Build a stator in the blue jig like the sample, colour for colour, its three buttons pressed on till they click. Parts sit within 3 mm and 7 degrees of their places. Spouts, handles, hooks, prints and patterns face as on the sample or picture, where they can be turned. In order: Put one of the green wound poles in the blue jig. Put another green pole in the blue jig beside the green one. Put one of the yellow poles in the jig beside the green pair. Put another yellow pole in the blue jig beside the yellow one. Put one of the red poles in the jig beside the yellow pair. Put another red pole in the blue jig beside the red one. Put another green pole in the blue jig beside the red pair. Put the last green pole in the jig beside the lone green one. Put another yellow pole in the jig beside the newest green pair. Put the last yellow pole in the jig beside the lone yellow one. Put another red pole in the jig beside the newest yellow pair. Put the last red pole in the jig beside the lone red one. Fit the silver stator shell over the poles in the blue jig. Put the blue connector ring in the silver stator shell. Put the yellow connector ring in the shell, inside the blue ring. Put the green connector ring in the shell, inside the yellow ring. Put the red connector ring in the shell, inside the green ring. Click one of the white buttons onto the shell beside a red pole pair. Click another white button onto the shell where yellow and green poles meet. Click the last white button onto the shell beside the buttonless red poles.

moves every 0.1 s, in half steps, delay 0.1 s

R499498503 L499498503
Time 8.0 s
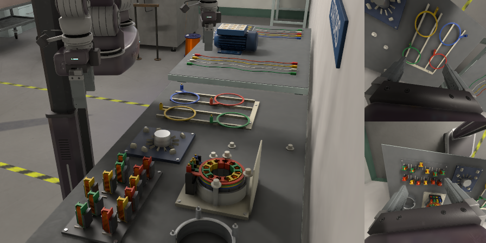C528 R442599471500600500499500600094e440499525 L526605601501600500498500600094e478507630

B497497497
B490491489
B479483479
L490496495 B469474469
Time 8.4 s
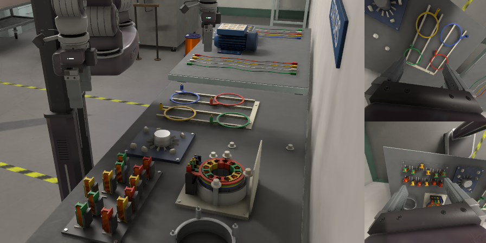C528 R438599469499600500501500600094e437499523 L525605598500600499500501600094e477507628

B460467460
B454462453
B450460450
B449460450
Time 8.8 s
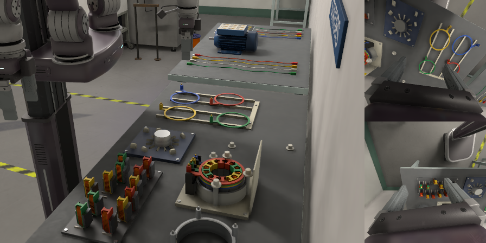C528 R402600453500600500513500599094e412499509 L504605570501600500512500599094e463507610

B451461451
B456464455
B462469462
B471477471
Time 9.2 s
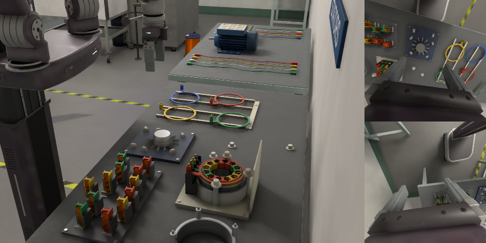C528 R361599442500600500526500596094e379499496 L478605544501600500526500597094e443507588

B482485481
B492493491
hold
hold
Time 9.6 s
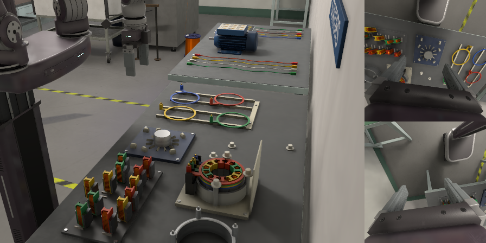C528 R347599440500600500531500595094e363499492 L468605536501600500530500595094e433507579

hold
hold
hold
hold
